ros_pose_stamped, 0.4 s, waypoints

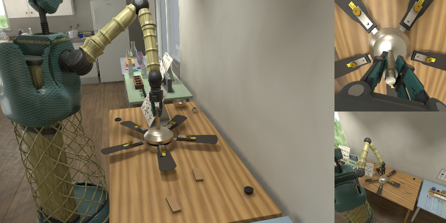R 239 -653 1001, 1 0 -100, 28 -96 1, 23. Base. Camera -1208 -1509 1708, 81 44 -39, 46 -89 -4
pose: {position: {x: 0.2393, y: -0.6527, z: 1.0006}, orientation: {x: 0.990, y: 0.139, z: 0.004, w: 0.003}}
gripper: {position: 0.0226}
base: {forward: 0.0000, left: 0.0000, turn_left: 0.000}

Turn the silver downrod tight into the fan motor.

pose: {position: {x: 0.2384, y: -0.6527, z: 0.9999}, orientation: {x: 0.960, y: -0.279, z: 0.001, w: 0.001}}
gripper: {position: 0.0127}
base: {forward: 0.0001, left: 0.0000, turn_left: 0.000}
